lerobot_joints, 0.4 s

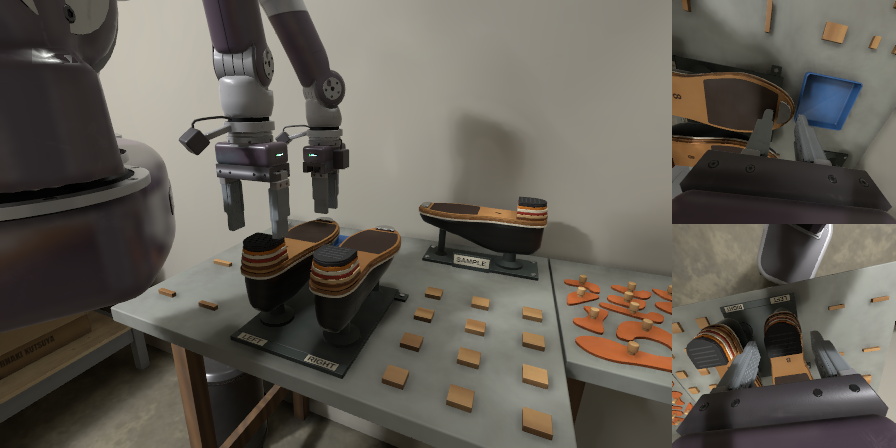R joints -47 22 24 115 0 19 16, 276 44 186, 0 0 -100, -52 85 0, 72. L joints -4 35 23 93 0 29 -55, 465 159 161, 0 0 -100, 85 52 -1, 32. Torso joints 799. Base. Camera 107 -452 359, 50 80 -32, 85 -53 -1
{"right_j1.pos": -47.2, "right_j2.pos": 21.8, "right_j3.pos": 24.2, "right_j4.pos": 115.3, "right_j5.pos": 0.2, "right_j6.pos": 18.9, "right_j7.pos": 15.7, "right_grip.pos": 77, "left_j1.pos": -4.2, "left_j2.pos": 35.4, "left_j3.pos": 22.8, "left_j4.pos": 93.1, "left_j5.pos": 0.5, "left_j6.pos": 28.7, "left_j7.pos": -54.6, "left_grip.pos": 34, "t1.pos": 799.3, "forward.pos": 0.0, "left.pos": 0.0, "turn_left.pos": 0.0}

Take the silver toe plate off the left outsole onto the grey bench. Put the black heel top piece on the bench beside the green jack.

{"right_j1.pos": -46.9, "right_j2.pos": 23.1, "right_j3.pos": 24.8, "right_j4.pos": 114.6, "right_j5.pos": 0.2, "right_j6.pos": 17.7, "right_j7.pos": 15.4, "right_grip.pos": 77, "left_j1.pos": -4.3, "left_j2.pos": 36.6, "left_j3.pos": 23.3, "left_j4.pos": 92.6, "left_j5.pos": -0.4, "left_j6.pos": 27.6, "left_j7.pos": -53.7, "left_grip.pos": 34, "t1.pos": 799.4, "forward.pos": 0.0, "left.pos": 0.0, "turn_left.pos": 0.0}
